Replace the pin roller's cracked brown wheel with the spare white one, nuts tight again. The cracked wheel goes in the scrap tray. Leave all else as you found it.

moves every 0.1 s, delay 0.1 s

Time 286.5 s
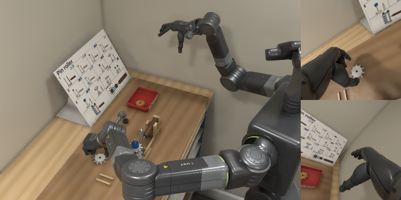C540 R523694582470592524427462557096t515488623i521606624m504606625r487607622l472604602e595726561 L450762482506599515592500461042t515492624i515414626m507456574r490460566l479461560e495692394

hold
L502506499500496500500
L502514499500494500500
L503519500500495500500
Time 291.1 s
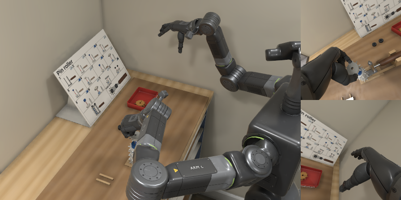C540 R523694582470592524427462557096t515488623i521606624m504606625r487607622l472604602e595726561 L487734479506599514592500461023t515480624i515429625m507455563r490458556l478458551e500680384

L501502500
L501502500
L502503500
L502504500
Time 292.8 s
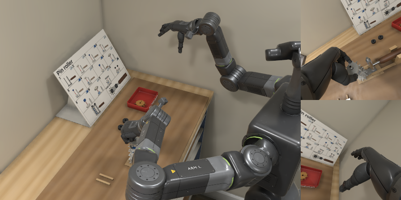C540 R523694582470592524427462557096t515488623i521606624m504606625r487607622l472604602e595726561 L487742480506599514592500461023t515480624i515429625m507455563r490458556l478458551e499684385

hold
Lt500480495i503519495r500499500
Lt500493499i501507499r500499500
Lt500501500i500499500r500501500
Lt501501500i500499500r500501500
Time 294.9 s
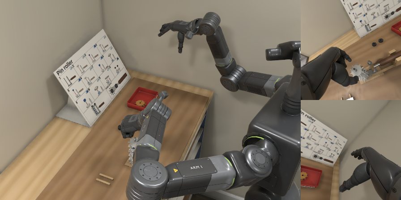C540 R523694582470592524427461557096t515488623i521606624m504606625r487607622l472604602e595726561 L487734479506599514592500461034t515487624i515420626m506456574r490459566l478461559e500680384

hold
hold
L502499500
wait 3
Lt500503501i501496501m500500504
Lt500510501i504488501m499496522
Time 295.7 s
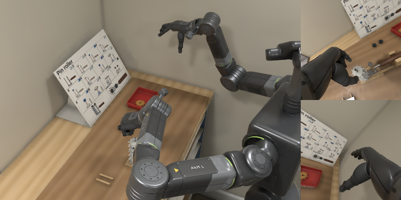C540 R523694582470592524427462557096t515488623i521606624m504606625r487607622l472604602e595726561 L487732479506599514592500461034t515487624i515420626m506456574r490459566l479461560e500679384

Lt500519500i505481500m499473543
Lt500521498i506483499m500448545
Lt500516498i504487498m501444529
Li504493498m501463508
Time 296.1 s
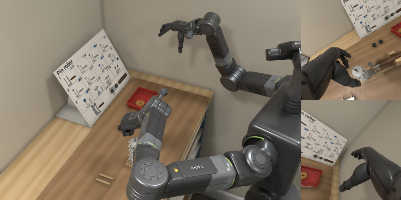C540 R523694582470592524427462557096t515488623i521606624m504606625r487607622l472604602e595726561 L487732479506599514592500461071t515504625i520401626m505434617r490459566l479461560e500679384

Lm501482500
hold
hold
hold
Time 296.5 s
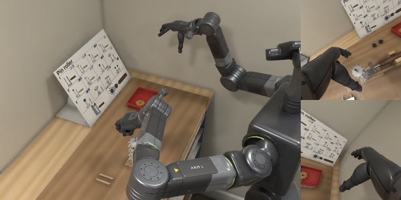C540 R523694582470592524427462557096t515488623i521606624m504606625r487607622l472604602e595726561 L487732479506599514592500461096t515512623i523395625m506395625r490459566l479461560e500679384

L501492497t500491501i500505501m500505500
L502487492t500486501i500511501m500510500
L504489481498500501500t500485501i500511500m500512500
L506496469496500501500t500487500m500512500
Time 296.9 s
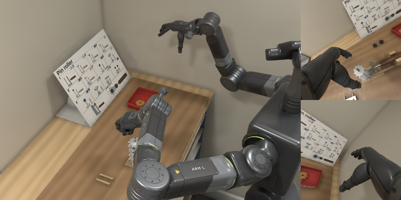C540 R523694582470592524427462557096t515488623i521606624m504606625r487607622l472604602e595726561 L488729477506599514592500461084t515501624i523404627m506401625r490459566l479461560e501679382

L507501458495500502500t500487500i501507499m500512500
L508502451494500502500t500486500i501511500m500512500
L509504449494500503500t500493500i500513500m500512500
L508508452494500503500t500496500i500512500m500510500
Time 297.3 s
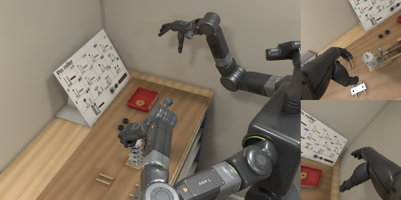C540 R523694582470592524427462557096t515488623i521606624m504606625r487607622l472604602e595726561 L490729460503600507592500461055t515486624i524415625m506416625r490459566l479461560e507684369

L507519458495500502500t500498500i500505500m500505500
L506530467495500501500t500499500i500501500m500501500
L504540480t501491499i499504500m500504499r500500499l500500499
L503546490t500501500i500501500m500501500r500501500l500501500
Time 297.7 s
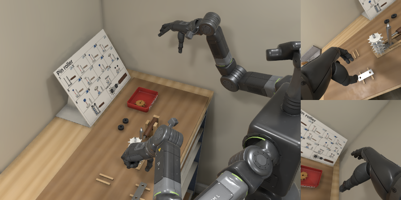C540 R523694582470592524427461557096t515488623i521606624m504606625r487607622l472604602e595726561 L492739443500600500592500461046t515483624i524422625m506423625r490459566l479461560e517694355

L502547497t500492499i500506499m500505499r500500499l500500499
L501544500t500503500i500499500m500499500r500500501l500500501
L501533501i500499500
L501521501
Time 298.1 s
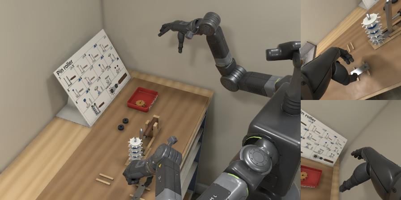C540 R523694582470592524427462557096t515488623i521606624m504606625r487607622l472604602e595726561 L493758442500600500592500461039t515479624i524426625m506426625r490460566l479461559e518698353

L501510500
L501503500
hold
hold
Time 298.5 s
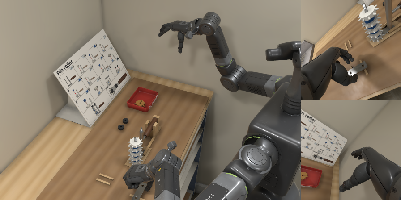C540 R523694582470592524427461557096t515488623i521606624m504606625r487607622l472604602e595726561 L493762442500600500592500461043t515482624i524424625m506424625r490460566l479461560e518698354

L500506500
L499514500500501501500
L499519501
L500517501500501500500
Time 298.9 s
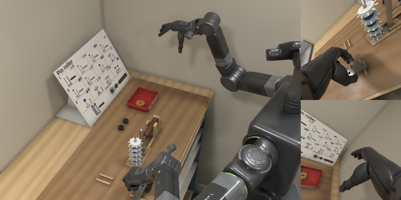C540 R523694582470592524427461557096t515488623i521606624m504606625r487607622l472604602e595726561 L492766442499600500592500461043t515482624i524424625m506424625r490459566l479461560e517698355

L501510501
hold
hold
hold
L502499500t500495500i500505500m500505500
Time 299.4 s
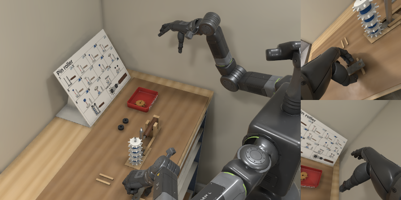C540 R523694582470592524427461557096t515488623i521606624m504606625r487607622l472604602e595726561 L492770442500600500592500460043t515482624i524424625m506424625r490459566l479461560e516699356

Lt500489500i500511500m500510500
Li500511500m500511500
Lt500490500i500512500m500511500
Lt500496500i500508500m500508500
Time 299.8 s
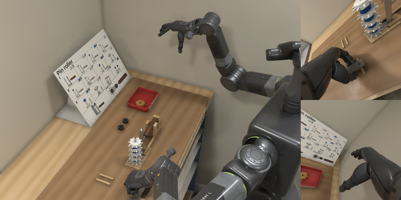C540 R523694582470592524427462557096t515488623i521606624m504606625r487607622l472604602e595726561 L492770442500600500592500460024t515473624i524434625m506434625r490459566l479461560e516699356

Lt500494499i499503499m500501499r500500499l500500499
Lt501484495i499505497m500504497r500500497l500500497
Lt502476491i498508496m499506495l501500497
Lt502478492m499508496r500500497
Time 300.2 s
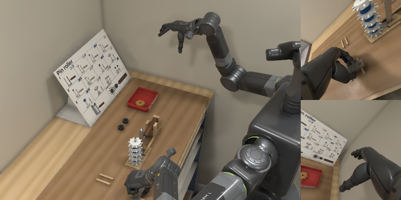C540 R523694582470592524427462557096t515488623i521606624m504606625r487607622l472604602e595726561 L492770442500600500592500460022t515472624i524435625m506435625r490459564l479461558e516699356

L501493500t502478493i498514496m499512496r500500497l501499497
L501483500t502479493
L501469501r500500497
L502457501r500500497l500500498
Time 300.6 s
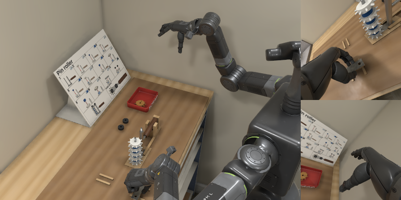C540 R523694582470592524427462557096t515488623i521606624m504606625r487607622l472604602e595726561 L492766441500600500592500460021t515471624i523436625m506435625r490460561l479460555e517699355

L502447501
L502444500r500499497l500500498
L501445506
L500448515
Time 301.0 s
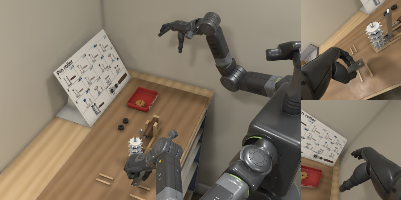C540 R523694582470592524427461557096t515488623i521606624m504606625r487607622l472604602e595726561 L492745442500600500592500460020t515471624i523436625m506436625r491459558l479460553e520697352

L499458529r499499498l500499499e475474529
L499471543500499500500e467468543
L499483552
L499491557r500499499l500499499
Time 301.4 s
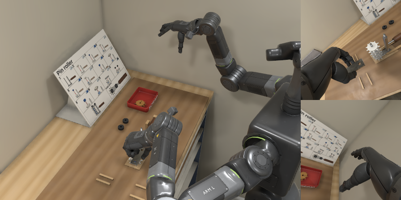C540 R523694582470592524427461557096t515488623i521606624m504606625r487607622l472604602e595726561 L491730455500600500592501461021t515471624i523436625m506436625r490458556l478459552e510688363

L499494556
L499495555
L500498548
L500504538e492490541
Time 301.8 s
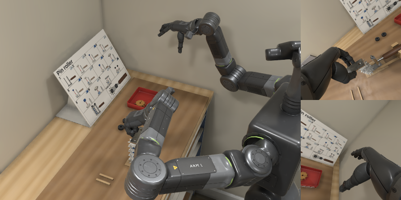C540 R523694582470592524427462557096t515488623i521606624m504606625r487607622l472604602e595726561 L490729477500600500592500461021t515471624i523436625m506436625r490457556l478458551e499679387

L501511525e495497528
L501515511
L501514502
L500507499
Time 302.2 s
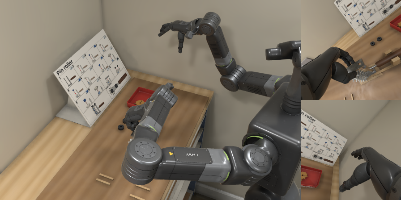C540 R523694583470592524427462557096t515488623i521606624m504606625r487607622l472604602e595726561 L490734487500600500592500461021t515471624i523436625m506436625r490457556l478458551e496677399

hold
hold
L502499500500499500500
hold
hold
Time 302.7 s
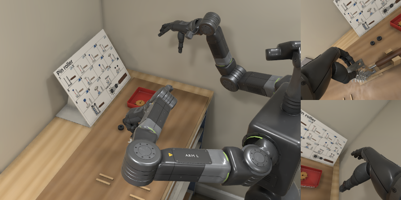C540 R523694582470592524427462557096t515488623i521606624m504606625r487607622l472604602e595726561 L490735486500600500592500461021t515471624i523436625m506436625r490457556l478458551e496679399

L501500499
L501502499
L501503499
L502502499
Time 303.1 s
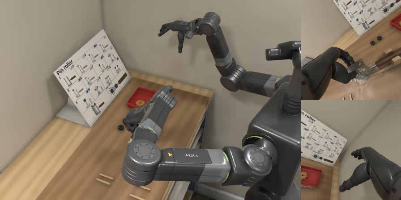C540 R523694582470592524427462557096t515488623i521606624m504606625r487607622l472604602e595726561 L490736486500600500592500462021t515471624i523436625m506436625r490457556l478458551e496679399

L502502500
L501501500
hold
hold
